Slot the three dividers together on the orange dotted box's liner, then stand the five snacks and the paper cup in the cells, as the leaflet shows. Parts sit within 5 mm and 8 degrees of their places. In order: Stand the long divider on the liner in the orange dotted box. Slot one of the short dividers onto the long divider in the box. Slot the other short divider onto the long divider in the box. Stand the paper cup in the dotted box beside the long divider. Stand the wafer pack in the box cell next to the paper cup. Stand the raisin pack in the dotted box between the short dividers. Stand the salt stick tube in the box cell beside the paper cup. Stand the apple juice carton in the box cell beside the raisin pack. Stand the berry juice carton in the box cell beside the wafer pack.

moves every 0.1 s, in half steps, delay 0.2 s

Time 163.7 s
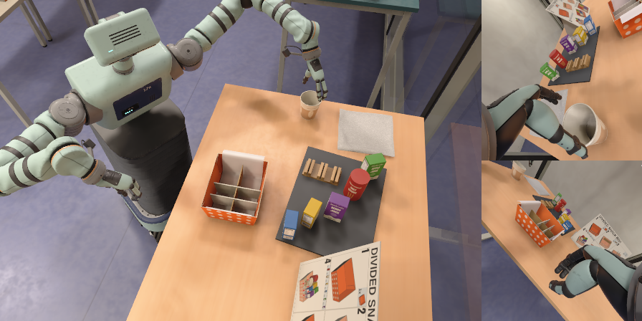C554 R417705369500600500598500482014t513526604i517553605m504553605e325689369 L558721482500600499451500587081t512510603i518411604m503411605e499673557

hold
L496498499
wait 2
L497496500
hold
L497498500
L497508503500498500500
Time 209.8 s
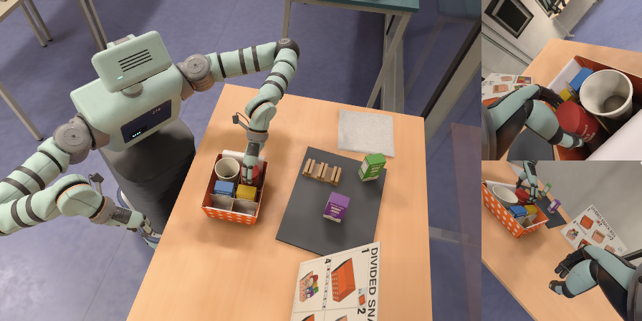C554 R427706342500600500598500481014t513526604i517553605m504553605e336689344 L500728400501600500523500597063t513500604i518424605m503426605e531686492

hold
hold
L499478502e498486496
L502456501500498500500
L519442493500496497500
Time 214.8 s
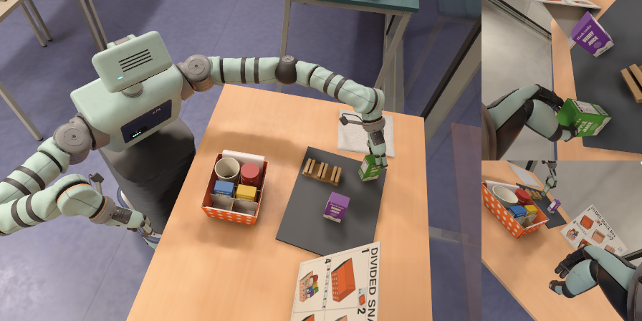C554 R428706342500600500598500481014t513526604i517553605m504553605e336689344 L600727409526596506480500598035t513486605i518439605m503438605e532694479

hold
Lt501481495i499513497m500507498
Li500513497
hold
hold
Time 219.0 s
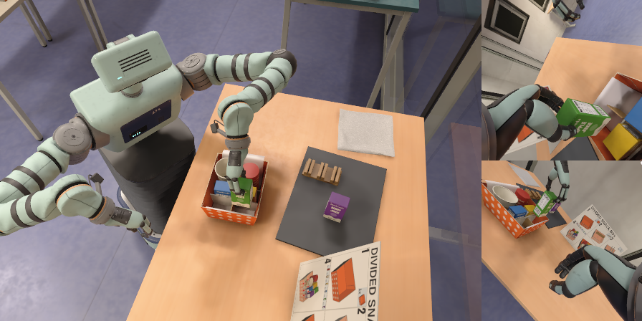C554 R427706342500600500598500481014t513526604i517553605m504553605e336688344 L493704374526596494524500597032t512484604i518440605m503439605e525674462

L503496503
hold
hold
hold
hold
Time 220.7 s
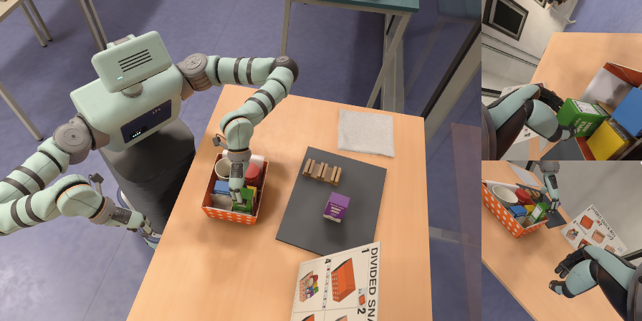C554 R427706342500600500598500481014t513526604i517553605m504553605e336688344 L494720375526596495522500598032t512483604i518440605m503439605e527681462

L499522502
L499512502t501486497i500509498m501505499
Lt500495500i500503500m500502500
Lt500501500i500499500m500499500
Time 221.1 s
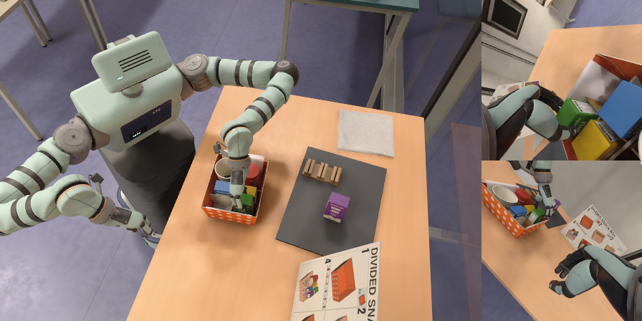C554 R427706342500600500598500481014t513526604i517553605m504553605e336688344 L494728375526597495521500598032t512483604i518440605m503439605e528685462

Lt500501500i500499500
Lt500501500i500498500m500498500
Lt500502500i500498500m500497500
Lt500504500i500496500m500496500
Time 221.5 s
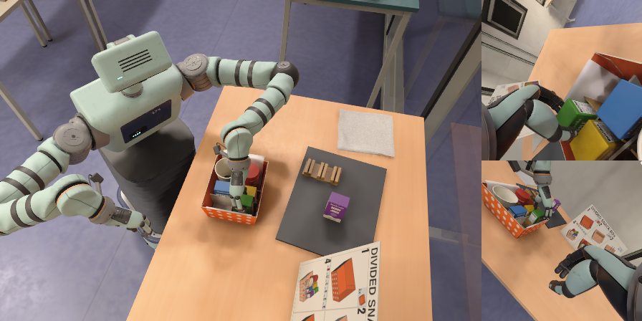C554 R427706342500600500598500481014t513526604i517553605m504553605e336688344 L494728375526596495521500598036t512486604i518438605m503437605e528685462

Li500496500m500496500
L500498503t501502500
Lt501500500i500498500
hold
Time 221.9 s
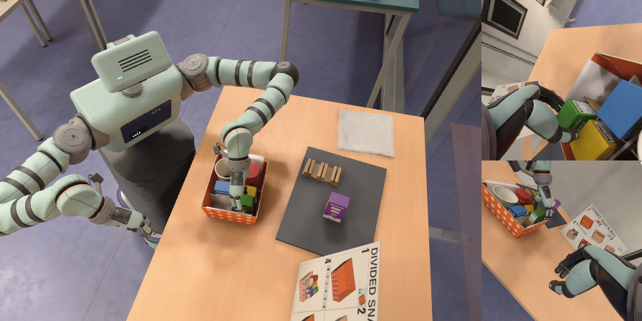C554 R427706342500600500598500481014t513526604i517553605m504553605e336688344 L494728375526596495521500598044t512489604i518434605m503433605e528685462

hold
L500480503
L502460501
L514444502
L531440504500504500500t500503500i500497500m500497500
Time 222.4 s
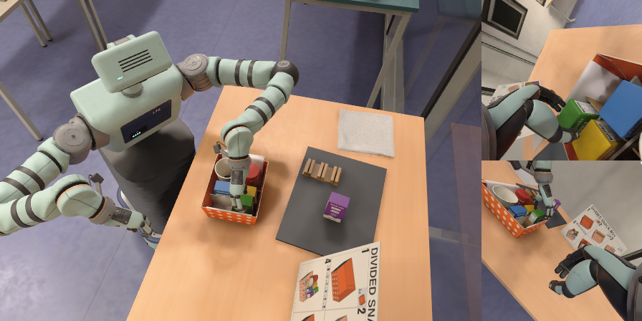C554 R427706342500600500598500481014t513526604i517553605m504553605e336688344 L494726375526597495521500598044t513489604i518433605m503432605e528685462

L560456502500506500500t500505500i500495500m500495500
L585480500500508500500t500504500m500496500
L596494499500508500500
L598498500500508500500
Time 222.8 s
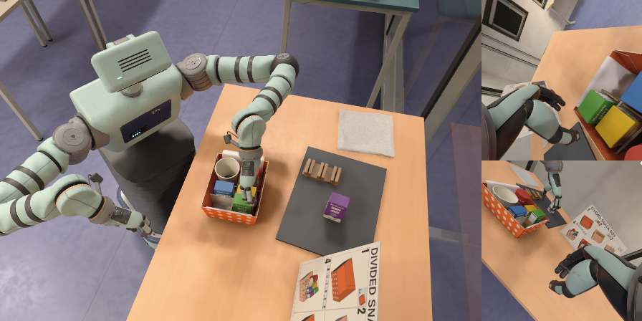C554 R427706342500600500598500481014t513526604i517553605m504553605e336688344 L504716375525597494524499597050t513492604i518429605m503429605e528681466

L595498501498508499500
L595498501498508499500
L595498501498508499500
L596500499498510499500
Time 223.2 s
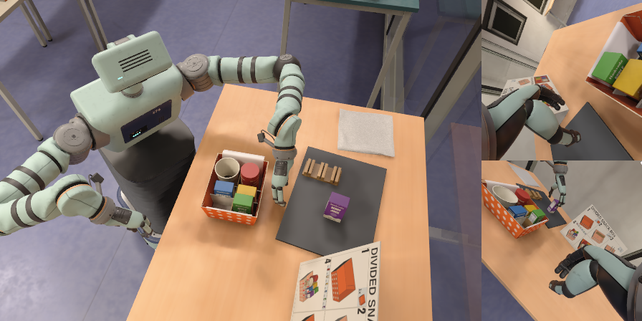C554 R427706342500600500598500481014t513526604i517553605m504553605e336688344 L525716374525597493530500595053t513493604i518428605m503428605e530686471

L595498498500510500500
L595498498500508500500
L588498500500506497500
L579498500500506497500
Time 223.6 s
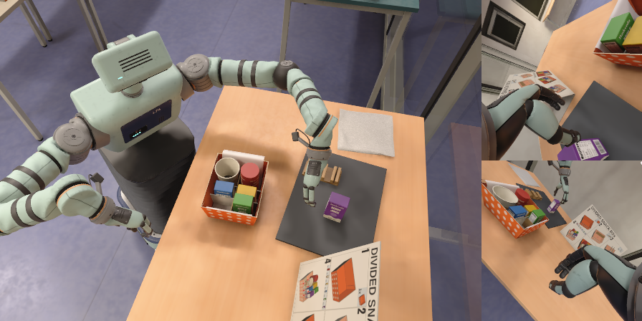C554 R428706342500600500598500481014t513526604i517553605m504553605e336688344 L547716374523597491537500593053t513493604i518428605m503428605e530690468

L560496502500506497500
L538496502
L518496500
L503496500498500499500
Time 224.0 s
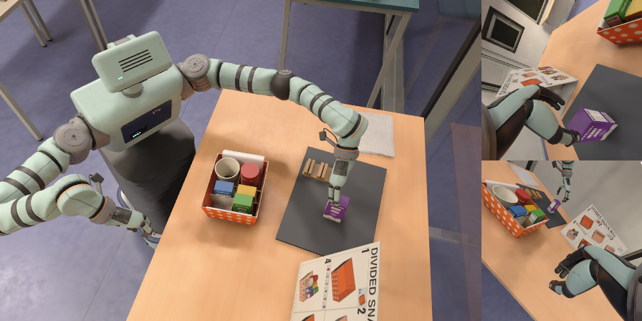C554 R428706342500600500598500481014t513526604i517553605m504553605e336688344 L563717373523597489542500591053t513493604i518428605m503428605e528691459

L497496503
hold
hold
hold
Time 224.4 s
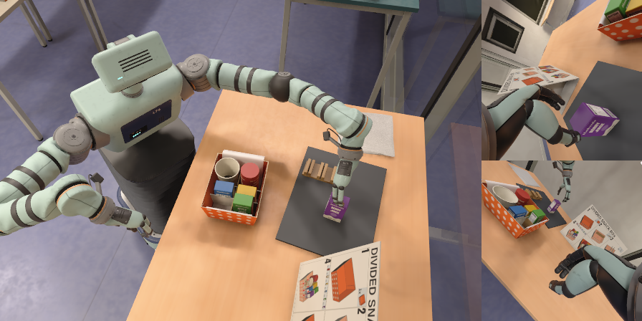C554 R427706342500600500598500481014t513526604i517553605m504553605e336688344 L565717373523597489542500591053t513493604i518428605m503428605e527691457

L497496503
hold
L495496503
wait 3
L497510503
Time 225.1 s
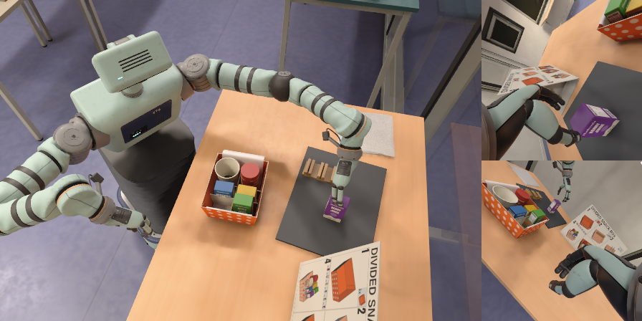C554 R427706342500600500598500481014t513526604i517553605m504553605e336688344 L564717373523597489542500591053t513493604i518428605m503428605e527691457

L497522503
L499530504501500498500
L497532503
L497530503
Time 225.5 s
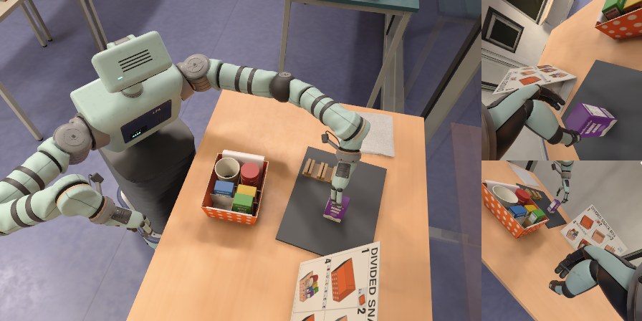C554 R427706342500600500598500481014t513526604i517553605m504553605e336688344 L564720373523597489542500591053t513493604i518428605m503428605e527693458

L497524503
L497512503
hold
hold
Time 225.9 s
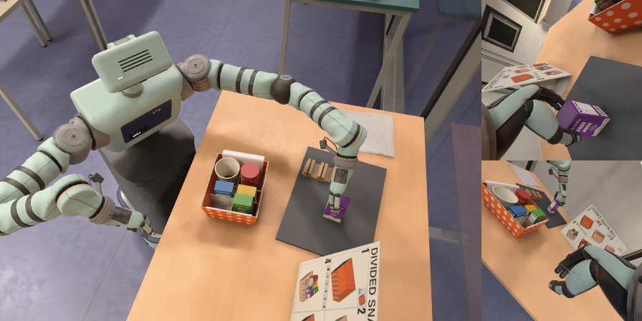C554 R428706342500600500598500481014t513526604i517553605m504553605e336688344 L564727373524597490542499591053t513493604i518428605m503428605e528696459

Lt500497500i500503500m500503500
Lt500494500i500505500m500505500
Li500505500m500505500
Lt500495500i500505500m500505500
Lt500496500i500505500m500505500
Lt500496500i500505500m500505500
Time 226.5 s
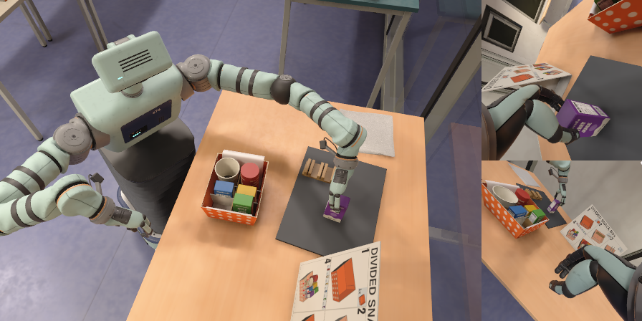C554 R427706342500600500598500481014t513526604i517553605m504553605e336688344 L564727373524597490542499591044t513489604i518432605m503432605e528697459

Lt500496500i500505500m500505500
Lt500496500i500505500m500505500
Lt500497500i500502500m500501500
Lt501490498i499505499m500502499
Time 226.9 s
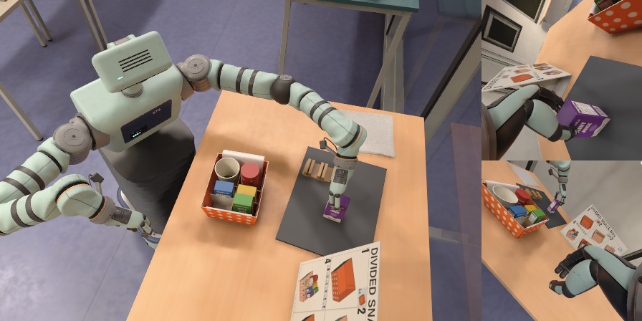C554 R427706342500600500598500481014t513526604i517553605m504553605e336688344 L564727373524597490542499591035t513485605i518438605m503438606e528697459

Lt501482496i499510498m500505498
Lt501481495i499511497m500506498
Lt501481495i500514497m501508498
hold
hold
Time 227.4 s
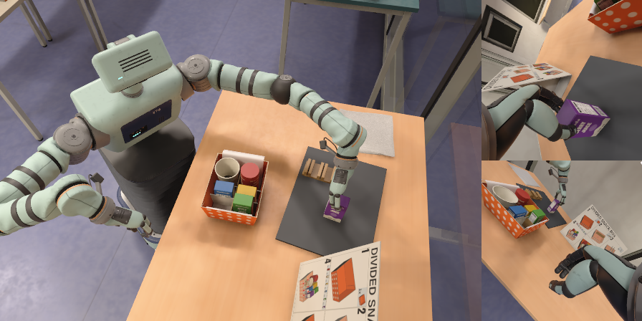C554 R428706342500600500598500481014t513526604i517553605m504553605e336688344 L564727373524597490542499591032t513483604i517439605m503438605e528697459

L497478503m500508498e495486490
L492458503e495476490
L472438505500498500500e497472503
L449428506500496500500e501470517
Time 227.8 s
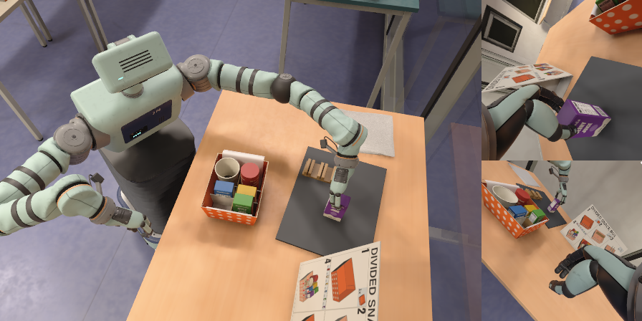C554 R428706342500600500598500481014t513526604i517553605m504553605e336688344 L564724373524597490542499591032t513483604i518439605m504439605e528695459

L427436508498496499500e505472528
L410450509499494502500e505476534
L401454510499494502500e503476527
L400456508502494501500e498476517
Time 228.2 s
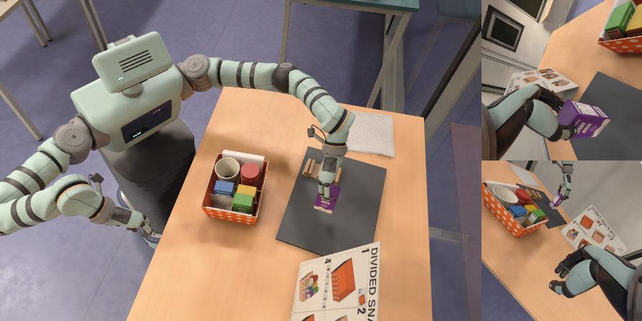C554 R427705342500600500598500481014t513526604i517553605m504553605e336688344 L552711374525596490539500592032t513483604i518439605m504439605e529689464

L401454507502494501500e493466508
L401454510500496503500
L401454510499496502500
L401456510500494500500
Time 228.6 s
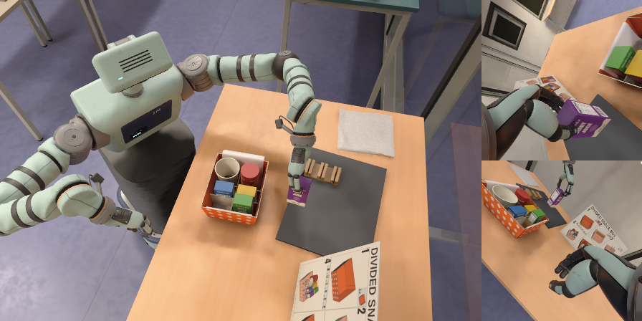C554 R428706342500600500598500481014t513526604i517553605m504553605e336688344 L531703375525596491534500594032t513483604i518439605m504439605e529682470

L400462508502494501500
L397470508500494503500
L397484508499494502500
L397500508500494500500
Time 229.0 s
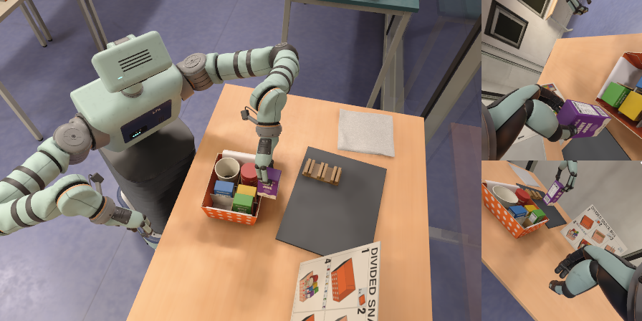C554 R427706342500600500598500481014t513526604i517553605m504553605e336688344 L509695377525596492530500595032t513483604i518439605m504439605e527674469

L401518510500494500500
L410532509
L428534509500496503500
L448532508
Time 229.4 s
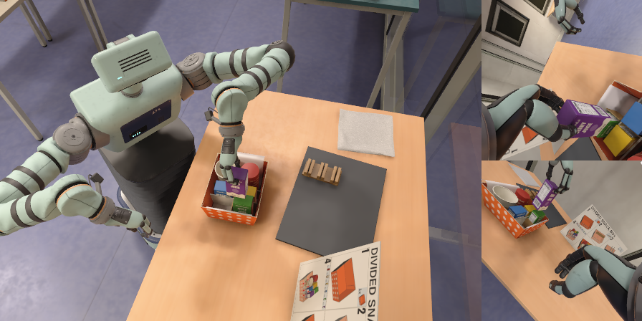C554 R427706342500600500598500481014t513526604i517553605m504553605e336688344 L487697378526596493525500597032t513483604i518439605m504439605e523668464

L466522505500498500500
L480512504
L490504505
hold
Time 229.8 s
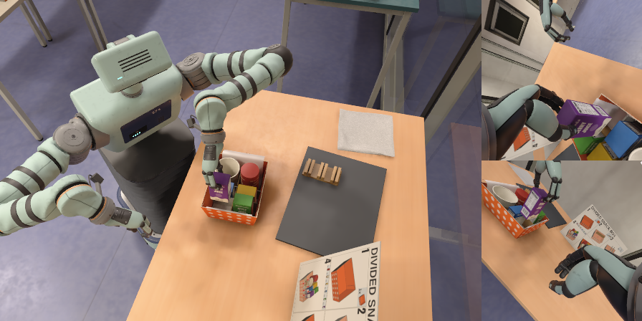C554 R427706342500600500598500481014t513526604i517553605m504553605e336688344 L477704379526596494523500597032t513483604i518439605m504439605e521667459

hold
hold
hold
hold
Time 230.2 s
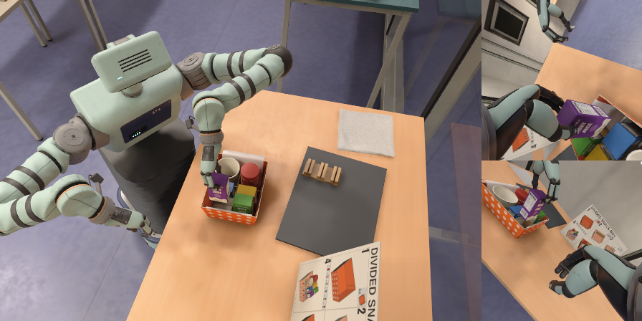C554 R427706342500600500598500481014t513526604i517553605m504553605e336688344 L476705379526596494523500597032t513483604i518439605m504439605e521668459

L502496501
hold
hold
hold
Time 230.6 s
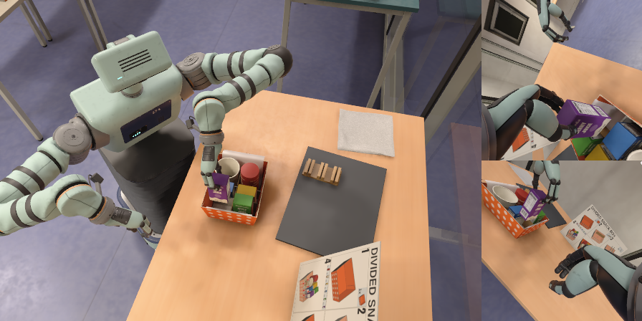C554 R427706342500600500598500481014t513526604i517553605m504553605e336688344 L476705379526596494523500597032t513483604i518439605m504439605e521668459

hold
hold
hold
L497514503
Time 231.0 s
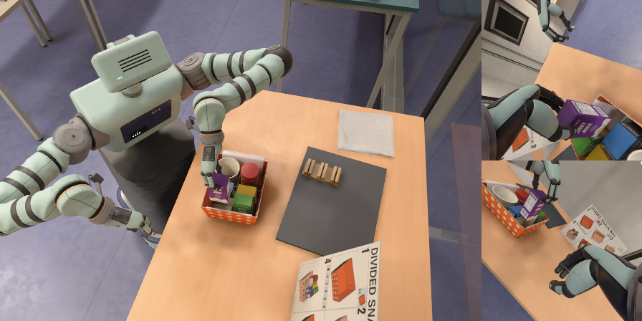C554 R427706342500600500598500481014t513526604i517553605m504553605e336688344 L476705379526596494523500597032t513483604i518439605m504439605e521668459

L497534503t502480495
L497544503498500499500
L499548504
L499550504
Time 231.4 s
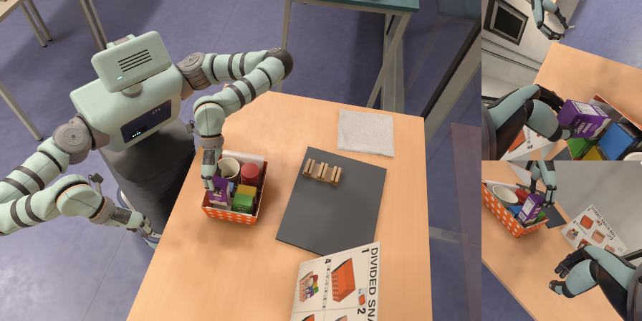C554 R427706342500600500598500481014t513526604i517553605m504553605e336688344 L476710379526596494523500597032t513483604i518439605m504439605e521670458

L500550503499498502500
L500546503
L499542504
L499530504
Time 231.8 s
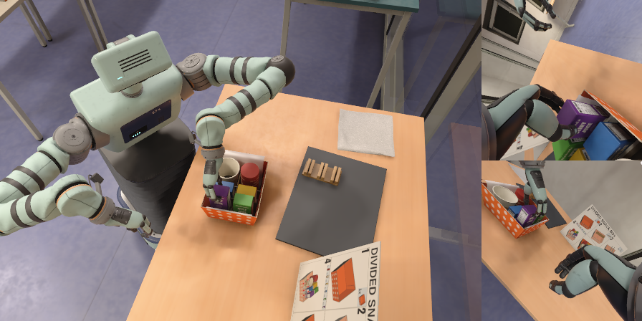C554 R427706342500600500598500481014t513526604i517553605m504553605e336688344 L476722379526596493522501597032t513483604i518439605m504439605e523676457

L500516503t501485497i499509498m500505499
L500506503t500495499i500503499m500502499
Lt500501500i500499500m500499500
Lt500501500i500499500m500499500
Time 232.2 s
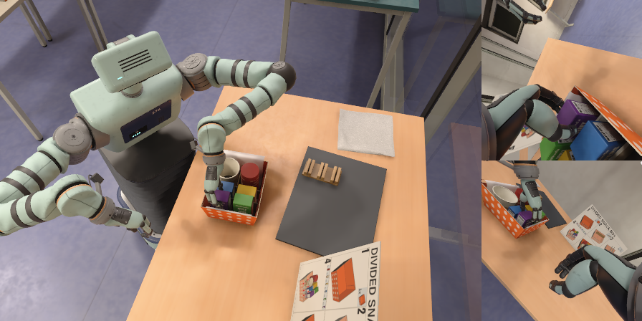C554 R427706342500600500598500481014t513526604i517553605m504553605e336688344 L476728379526596493522501597032t513484604i518439605m503439606e524680456

Lt500502500i500498500m500498500
Lt500502500i500498500m500498500
Lt500505500i500495500m500495500
Lt500504500
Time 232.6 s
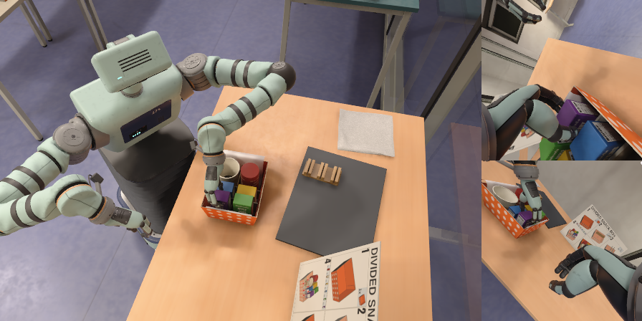C554 R427706342500600500598500481014t513526604i517553605m504553605e336688344 L476728379526596493522501597037t513486604i518437605m503437606e524680456

Lt500502500
hold
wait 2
L499478502
L499458502
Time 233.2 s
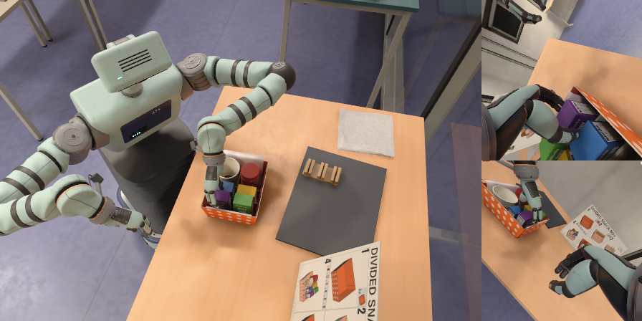C554 R427706342500600500598500481014t513526604i517553605m504553605e336688344 L476728379526596493522501597045t513490604i518432605m503432606e524680456

L498440506
L494424510t500502500i500498500m500498500
L483416522t500508500i500492500m500492500
L473416534t500513500i500487500m500487500
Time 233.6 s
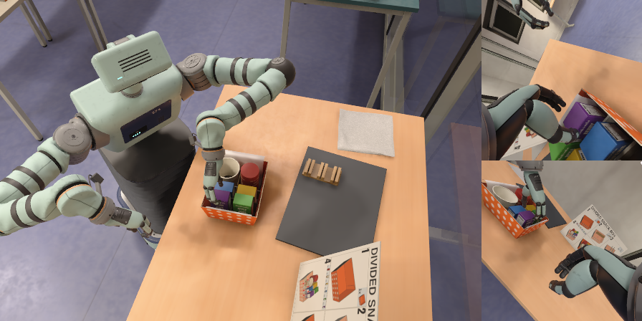C554 R427706342500600500598500481014t513526604i517553605m504553605e336688344 L476723379526596493522501597045t513490604i518432605m503432606e523676457

L464424541t500515500i500484500m500483500
L464432541t500514498m500486499
L473450534t500509498i500493498
L482466524i500496499
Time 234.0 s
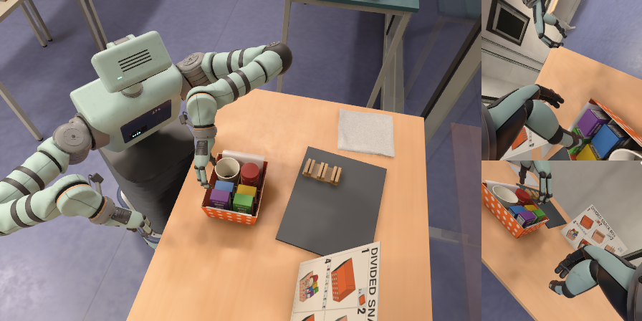C554 R427706342500600500598500481014t513526604i517553605m504553605e336688344 L470703385526596493523501597070t513502605i518419606m503419606e520665460

L491480513m500498500
Lt500501500
hold
hold
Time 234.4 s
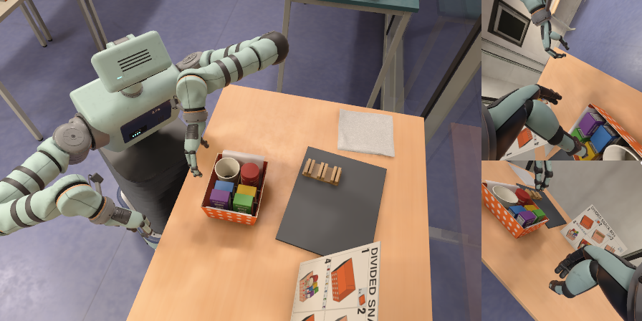C554 R427706342500600500598500481014t513526604i517553605m504553605e336688344 L466696390526596493522501597081t513510603i518410604m503411605e517659463

hold
Rt500494500i500506500m500507500
Rt500488500i500512500m500512500
Rt500484500i500516500m500516500
Rt500482500i500518500m500516500
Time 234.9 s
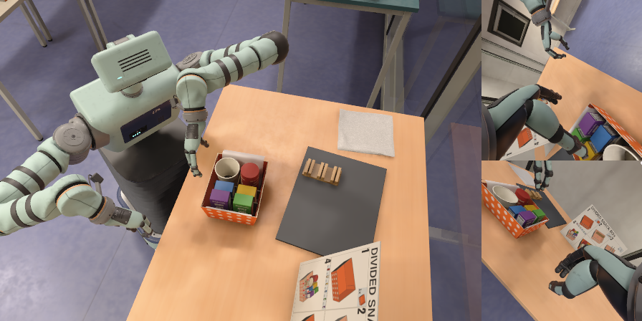C554 R427706342500600500598500481020t513523604i517556605m504556605e336688344 L466696390526596493522501597081t513511603i518411604m503410605e517659463

Rt500481500i500518500m500518500
Rt500484500i500518499m500518500
Rt500486499m500515500
Rt500491499i500507499m500509500
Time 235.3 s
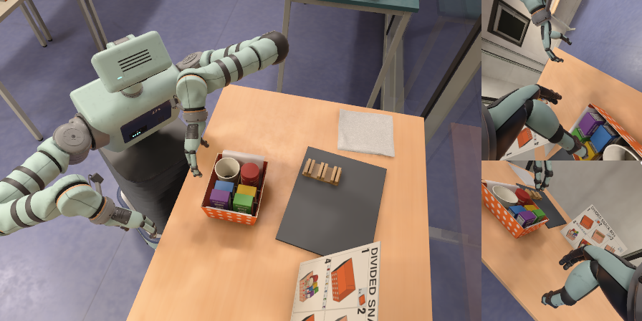C554 R427706342500600500598500481064t513502605i517578606m504577605e336688344 L466696390526596493522501597081t513511603i518411604m503410605e517659463

Ri500504499
hold
Rt500499500
hold
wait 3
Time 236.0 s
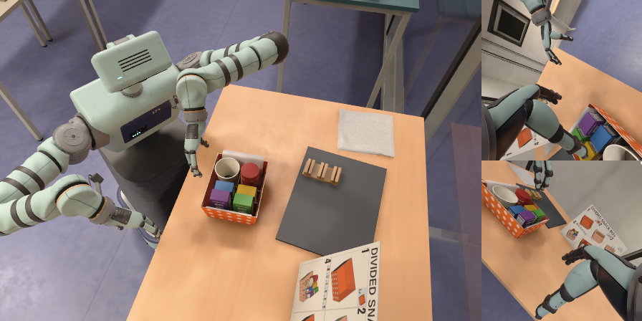C554 R427706342500600500598500481080t513489603i518590604m504589605e336688344 L466696390526596493522501597081t513511603i518411604m503410605e517659463

hold
hold
R502496504
hold
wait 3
